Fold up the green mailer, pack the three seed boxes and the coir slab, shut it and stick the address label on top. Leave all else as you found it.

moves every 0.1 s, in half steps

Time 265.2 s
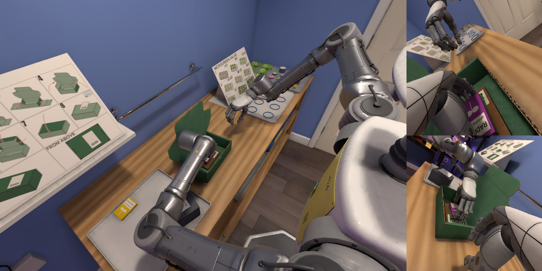C543 R532659443481598492410479461027t515529634i525572636m507573635r489572631e631563441 L494679404498600506447504415080t510500633i525404635m507403635r488404631e462632295

Lt499480500
Lt499480500
Lt499485501i499508501m500504500
Lt500495500i500503500m500501500r500501500
Lt500501500i500499500m500499500r500499500
hold
Lt500501500i500499500m500499500r500499500
Lt500501500i500499500m500499500r500499500
Lt500503500i500497500m500497500r500497500
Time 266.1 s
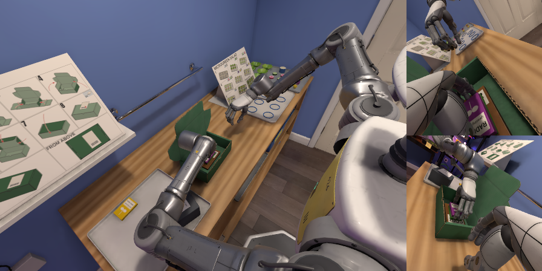C543 R532659443481598492410479461027t515529634i525572636m507573635r489572631e631564441 L494679404497600506447504415085t510502633i525401635m507401635r488402631e462632295

Lt499506500i500492500m500492500r500492500
Lt499506500i500491500m500490500r500489500
Lt500502500m500493500
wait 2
Lt500499500
hold
L499496498
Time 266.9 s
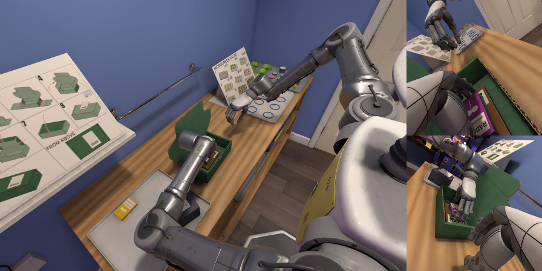C543 R532659443481598492410479461027t515529634i525572636m507573635r489572631e631564441 L494679404498600506447504415099t509506633i525392635m507391636r488391631e462632295

hold
hold
hold
L501494497
L501478497
L501458497
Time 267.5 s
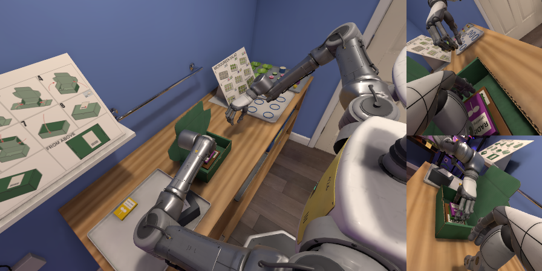C543 R532659443481598492410479461027t515529634i525572636m507573635r489572631e631564441 L494678404498600506447504415099t509506633i525392635m507391636r488391631e462631295

L501438497
L501424497
L501420497
L498424492t500501500i499499500m500499500r500499500
L475450464t500503500i499497500m500497500r500497500
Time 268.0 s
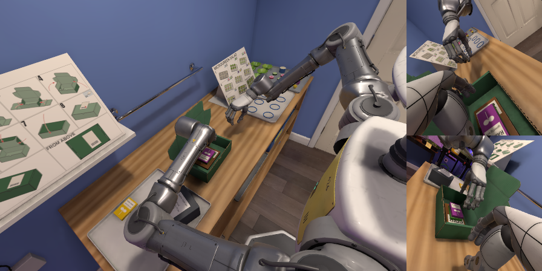C543 R532659443481598492410479461027t515529634i525572636m507573635r489572631e631564441 L494659403497600506447504415099t509507633i525391635m507391636r488391631e458622296

L451480431
L436496412499502498500i500499500
L435498410
L434498413
L437498414
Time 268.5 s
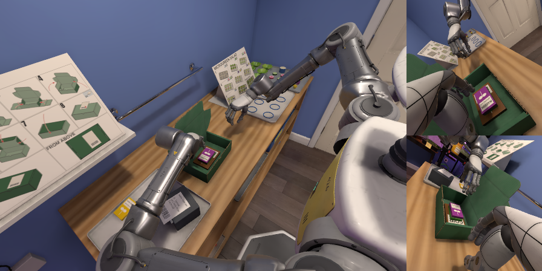C543 R532659443481598492410479461027t515529634i525572636m507573635r489572631e631564441 L479656384498600506446504416104t509509633i525389635m507389636r488388631e450620275

L436498412498500497500
L436498412
L433500411
L434498413497502499500
L433498411
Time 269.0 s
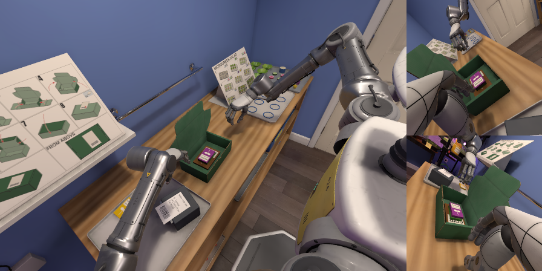C543 R532659443481598492410479461027t515529634i525572636m507573635r489572631e631564441 L463656362499600506446504416104t509509633i525389635m507389636r488388631e446617252

L433500416e497472423
L417502432504500507500
L400504451512500516500
L395506461515502522500
L394506464515502522500
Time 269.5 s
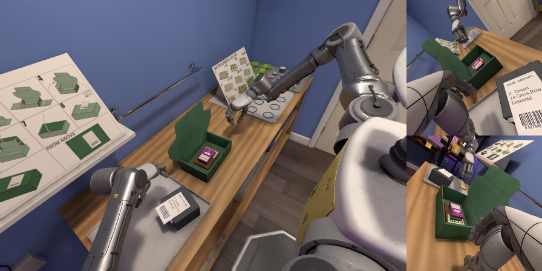C543 R532659443481598492410479461027t515529634i525572636m507573635r489572631e631564441 L443656347492599511445505417104t509509633i525389635m507389636r488388631e447612235

L394506464516500523500
L395506466516500523500
L394506464516500523500
L402508466515500522500
L439504477511500515500
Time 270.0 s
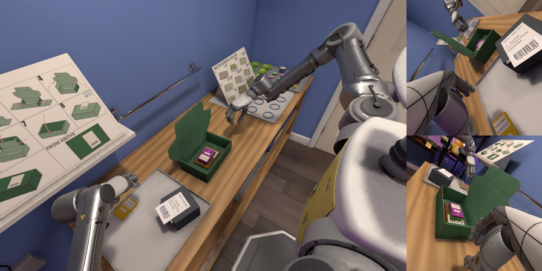C543 R532659443481598492410479461027t515529634i525572636m507573635r489572631e631564441 L412658338472592526443506418104t509509633i525389635m507389636r488388631e449613228

L479500491
L499498498
hold
L499500494
L482508469494500494500
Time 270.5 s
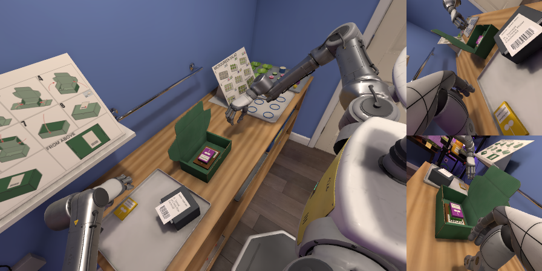C543 R532659443481598492410479461027t515529634i525572636m507573635r489572631e631564441 L409659337469591528443506418104t509509633i525389635m507389636r488388631e449614227

L465520444490500487500
L470544455488498484500
L487568482488498484500
L497580499489500485500e495524544
L499578503488500486500e496524549
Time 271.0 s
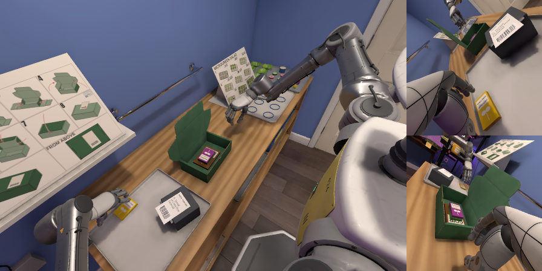C543 R532659443481598492410479461027t515529634i525572636m507573635r489572631e631564441 L404672329482596519444506417104t509509633i525389635m507389636r488388631e449616232

L498558501488500486500
L500538500487500485500
L498526501489500485500
L500524500489500485500t500497500m500501500r500502500
L502516499t501494500i500504500m500505500r500505500
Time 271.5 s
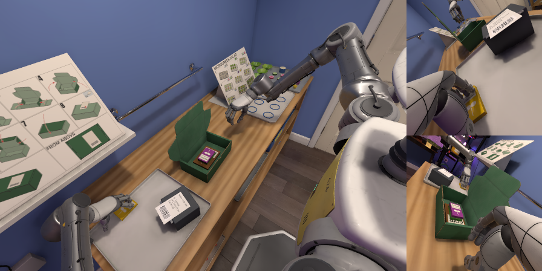C543 R532659443481598492410479461027t515529634i525572636m507573635r489572631e631564441 L403683329495599510444506417103t509508633i525389635m507389635r488388631e448619243

L502514499495500499500m500506500r500505500
Lt501495500i500505500m500507501r500505500
Lt501494500i500506500m500508501r500506500
Lt501494500i500507500r500506500
Lt501494501i500508501m500508502r500506500
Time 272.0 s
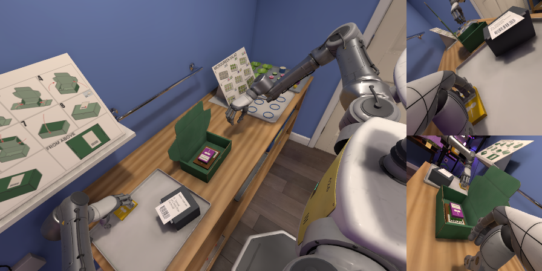C543 R533659443480598492410479461027t515529634i525572636m507573635r489572631e631564441 L404683330497599510444507417090t511498634i525392634m506392634r488398631e448620245

Lt501494500i500510501r500506500
Lt501494500i500510501m500508501r500506500
Lm500507501r500506500
Lt501496500i500509501r500505500
Lt501496500i500510501m500507501r500505500
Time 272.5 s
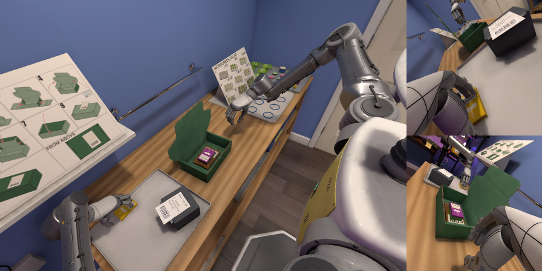C543 R533659443480598492410479461027t515529634i525572636m507573635r489572631e631564441 L404683330498599510444507417080t512491634i525395634m506394634r488407631e448620245

Lt501496500r500505500
Lt501496500r500505500
Lt501496500i500510501r500505500
Lr500505500
Lt500497500m500506501r500505500
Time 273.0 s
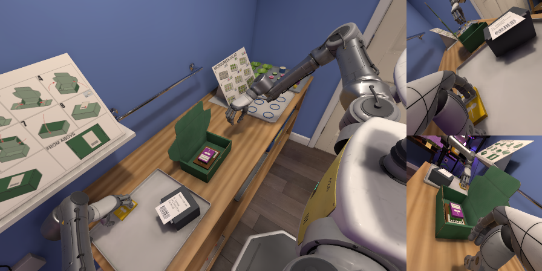C543 R532659443480598492410479461027t515529634i525572636m507573635r489572631e631564441 L404683330498599510444507417073t513485634i525397634m506395635r488414631e448620245

Lt500497500i500510501m500506501r500505500
Lr500505500
Lt500498500r500505500
Lt500498500i500509501m500506500r500505500
Li500509501r500505500
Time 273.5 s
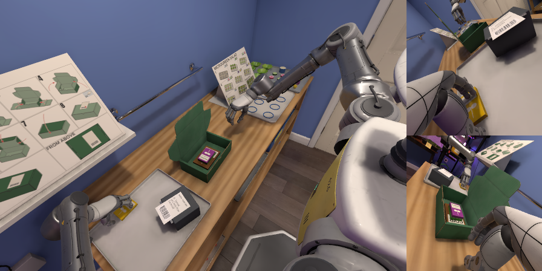C543 R533659443480598492410479461027t515529634i525572636m507573635r489572631e631564441 L404683330498599510444507417068t513482634i525399634m506397635r489422631e448620245

Lt500498500m500501500r500505500
Lt500498500m500499501r500505500
Lt500498500r500505500
Lt500498500i500509501r500505500
Lt500498500i500504501r500505500
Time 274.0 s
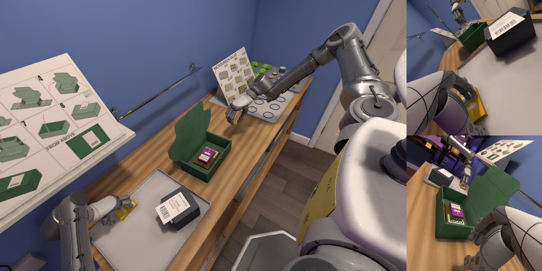C543 R532659443480598492410479461027t515529634i525572636m507573635r489572631e631564441 L404683330498599510445507417065t514479634i525399634m506398635r489431631e448620245

Lt500498500r500505500
Lt500498500r500505500
Li500504501r500505500
Lt500498501i500504501r500505500
Li500503501r500505500
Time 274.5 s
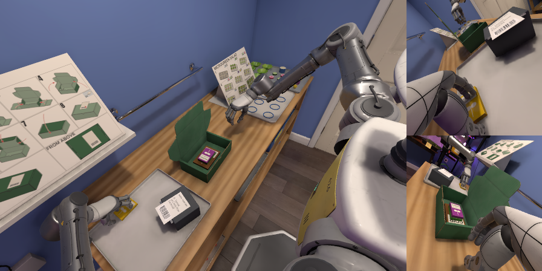C543 R532659443480598492410479461027t515529634i525572636m507573635r489572631e631564441 L404683330498599510444507417063t514476634i525397635m506397635r489439631e448620245

Lt500498500r500505500
Lt501496500i500502501r500504500
Lt501496499r500503500
hold
Lt501497500i500501500
